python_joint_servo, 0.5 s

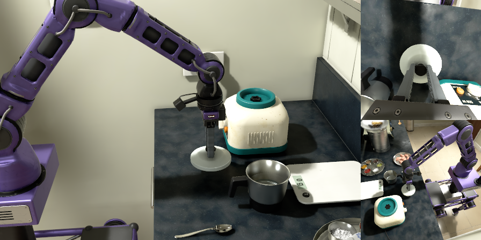R joints -8 33 -2 95 1 52 6, 543 68 80, 0 0 -100, -1 100 0, 27. Torso joints 88. Camera 435 -931 727, 3 88 -48, 100 -5 -4
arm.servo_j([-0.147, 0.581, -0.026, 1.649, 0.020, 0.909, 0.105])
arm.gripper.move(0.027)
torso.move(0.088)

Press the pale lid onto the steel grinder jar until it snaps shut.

arm.servo_j([-0.075, 0.641, -0.034, 1.331, 0.023, 1.168, 0.030])
arm.gripper.move(0.000)
